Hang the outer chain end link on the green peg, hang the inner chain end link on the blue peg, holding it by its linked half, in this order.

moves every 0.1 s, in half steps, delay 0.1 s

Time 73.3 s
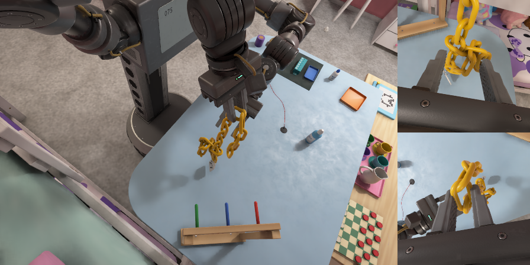C562 R527595309534592481424515437020e442537316 L531643325450547427418500557046e599620427

hold
hold
hold
hold
hold
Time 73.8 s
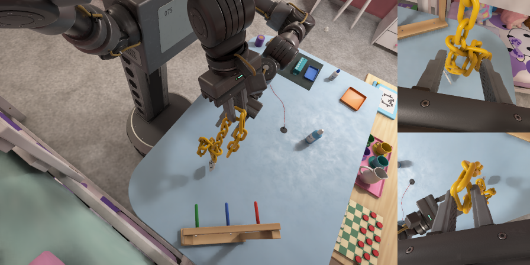C562 R527595309534592481424515437020e442537316 L531643325450547427418500557046e599620427

hold
hold
hold
hold
hold
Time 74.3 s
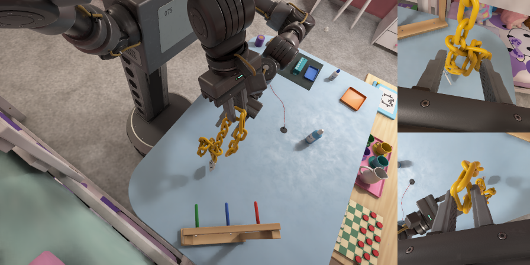C562 R527595309534592481424515437020e442537316 L531643325450547427418500557046e599620427

hold
hold
hold
hold
hold
